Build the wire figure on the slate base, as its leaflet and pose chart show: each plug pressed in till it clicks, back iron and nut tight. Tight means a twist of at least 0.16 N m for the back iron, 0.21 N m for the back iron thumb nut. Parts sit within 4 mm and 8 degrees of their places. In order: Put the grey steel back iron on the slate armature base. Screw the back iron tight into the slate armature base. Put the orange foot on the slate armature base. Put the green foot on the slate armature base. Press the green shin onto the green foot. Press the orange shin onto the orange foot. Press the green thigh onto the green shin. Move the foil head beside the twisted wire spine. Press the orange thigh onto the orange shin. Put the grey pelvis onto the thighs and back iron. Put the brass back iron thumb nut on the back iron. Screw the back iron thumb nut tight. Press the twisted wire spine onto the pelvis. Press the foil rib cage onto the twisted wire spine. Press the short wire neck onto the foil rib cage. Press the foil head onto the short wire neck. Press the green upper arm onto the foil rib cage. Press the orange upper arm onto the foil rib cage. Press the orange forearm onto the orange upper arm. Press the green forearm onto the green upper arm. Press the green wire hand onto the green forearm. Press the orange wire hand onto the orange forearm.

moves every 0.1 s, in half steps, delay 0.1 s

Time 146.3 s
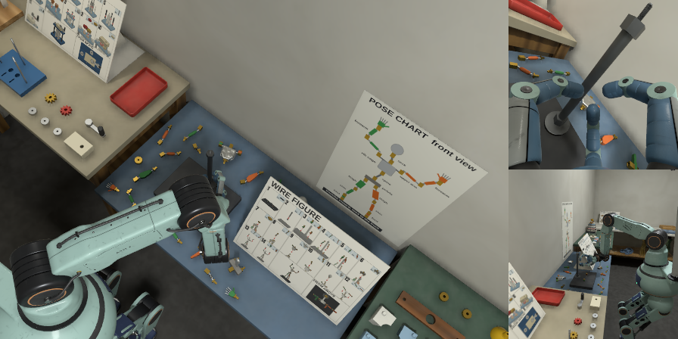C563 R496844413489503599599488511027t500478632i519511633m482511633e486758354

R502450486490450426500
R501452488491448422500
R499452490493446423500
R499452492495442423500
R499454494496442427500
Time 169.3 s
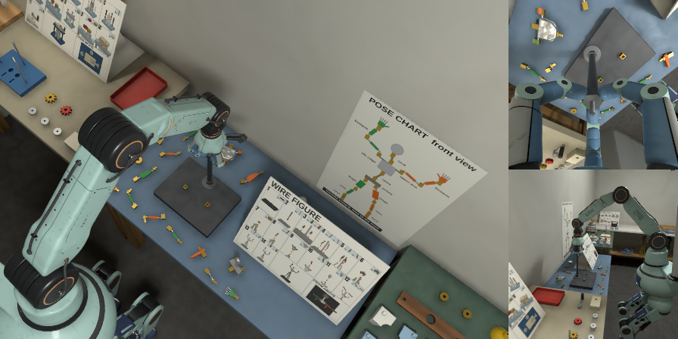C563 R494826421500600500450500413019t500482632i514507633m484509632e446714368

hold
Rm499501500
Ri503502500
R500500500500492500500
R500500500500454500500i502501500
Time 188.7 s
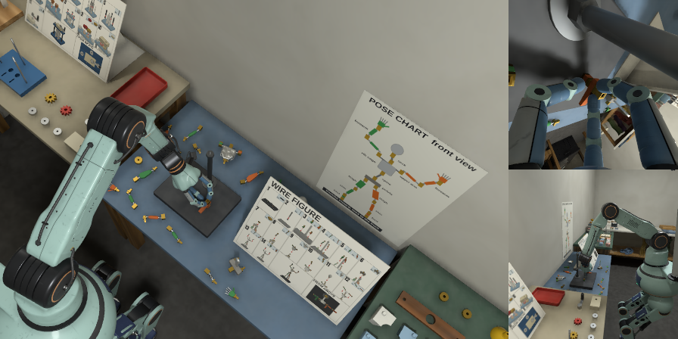C563 R490865402554577466558436449017t500479647i513505647m488508648e442738391

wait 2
R502502500
R502496500
hold
Ri499503502
Ri499505502m503495498
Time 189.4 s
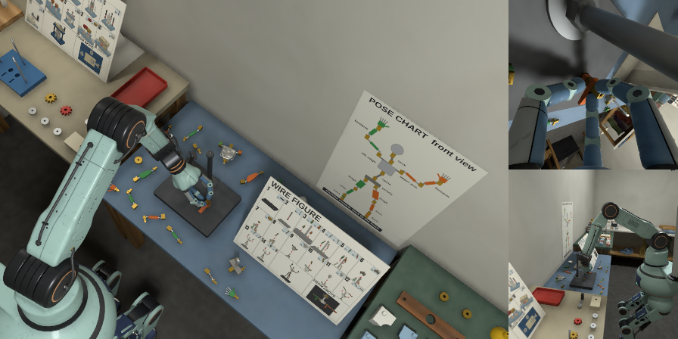C563 R490865402554577466558437449016t500479647i512505646m487505648e442737391

Ri498507502
Ri505507501m494504500
Ri506504499
Ri508501499m494504499
Ri504499498m496503499
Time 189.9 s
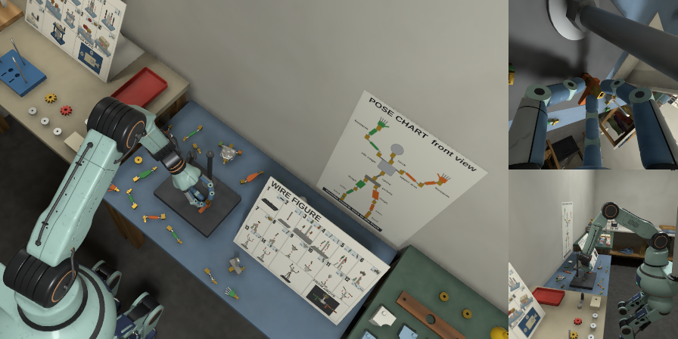C563 R490865402554577466558437449024t500479647i516512647m483508648e442737391

Ri501498499m499502499
Ri499499500
hold
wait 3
R488474501502500502500t500489495i510506487m490506487
R476446497506502505500t500490490i509506486m491506486
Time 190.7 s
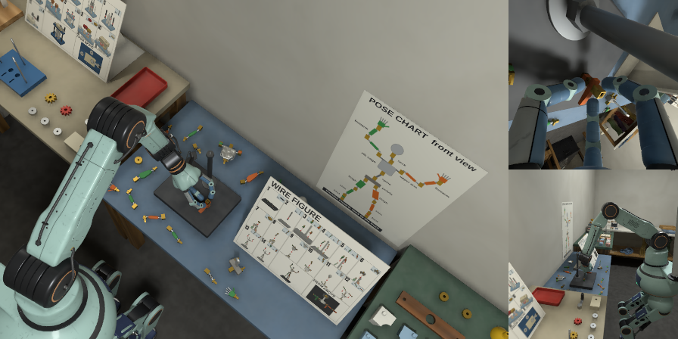C563 R490864402554577466558437449027t500479647i518510647m481510647e441735390

R477424473517506510500t500491487
R490414449530510516500t500498490i498499495m501500495
R516404451543510515500t500503495i494496498m506496498
R544404471549508512500i490494499m510494499
R577432497544510505500t500504500i495497500m505497500
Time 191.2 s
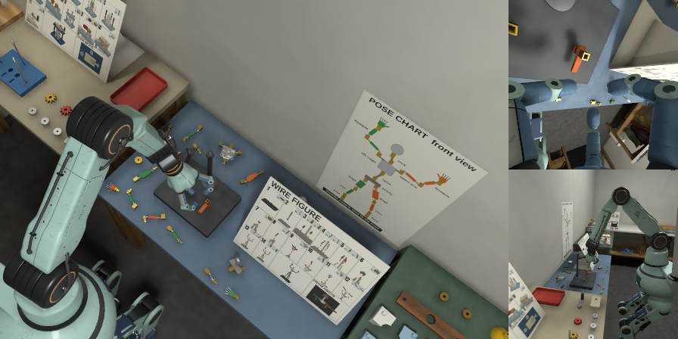C563 R489842394545588486560459431037t500472633i522512633m478513633e438708366

R603474518532516500500t500506500i496498500m505498500
R615512533519518496500t500506500m502499500
R614536539507518493500
R606548544499518492500t500504500
R599552548497522492500t500501499i498499499m503498499
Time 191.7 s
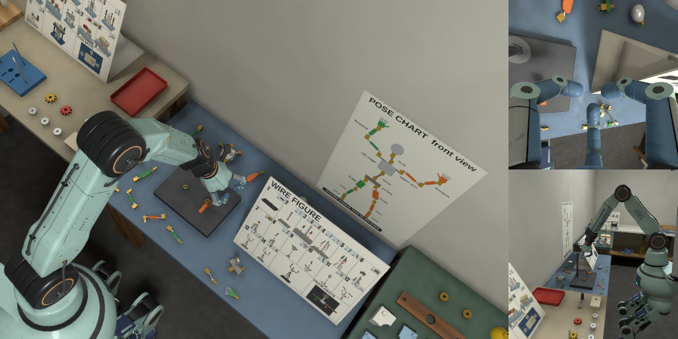C563 R514840400545589499549474417024t500478633i517510632m483510633e448713365

R592548545501528492500t500503497i494496496m506496496
R578540537505530493500t500501499i498499499m502499499
R563532527507528493500t500501501i501501501m498501501
R550526520507522495500
R527516511504512496500
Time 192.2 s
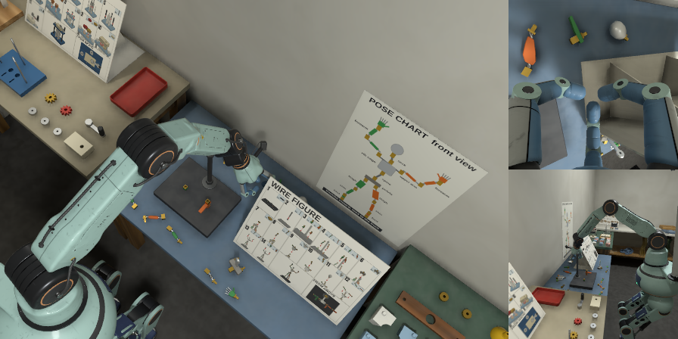C563 R538851410548587488524474407019t500481632i514508631m486508632e463738376

R507506505
R500500502
R500500500500500500500
hold
hold
